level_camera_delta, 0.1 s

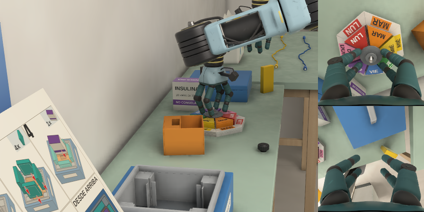R 327 363 1800, -3 100 3, 54 -1 84, 46, tips 19 -31 131, 19 31 131, -19 31 131, -19 -31 131. L 143 490 1523, -1 100 0, -75 -1 -66, 40, tips 19 28 131, 19 -28 131, -19 -29 131, -19 29 131. Base. Camera 545, -1 30 95, 100 4 0

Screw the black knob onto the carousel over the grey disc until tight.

R500500500500500500501t500500500i500500500m500500500r500500500 L500473500500500500501t500500500i500499500m500500500r500500500 B500500500
